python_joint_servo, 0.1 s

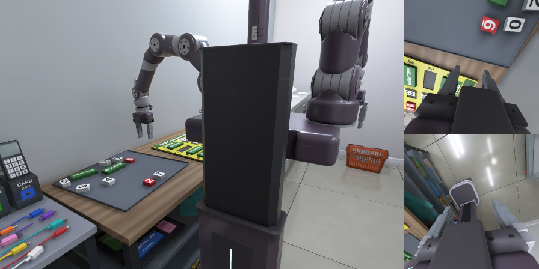R joints 10 -5 29 129 0 27 2, 292 -230 240, 0 0 -100, -21 -98 0, 94. L joints 83 39 32 74 2 35 104, 114 630 112, 1 0 -100, -15 99 -1, 53. Torso joints 826. Base. Camera -681 -202 457, 81 50 -30, 52 -86 -2
right.servo_j([0.180, -0.089, 0.507, 2.252, 0.002, 0.471, 0.035])
right.gripper.move(0.094)
left.servo_j([1.456, 0.686, 0.562, 1.292, 0.026, 0.603, 1.812])
left.gripper.move(0.053)
torso.move(0.826)
base.move(0.000, 0.000, 0.000)

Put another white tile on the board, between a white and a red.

right.servo_j([0.180, -0.090, 0.507, 2.253, 0.000, 0.470, 0.037])
left.servo_j([1.577, 0.790, 0.500, 1.177, 0.012, 0.674, 1.747])
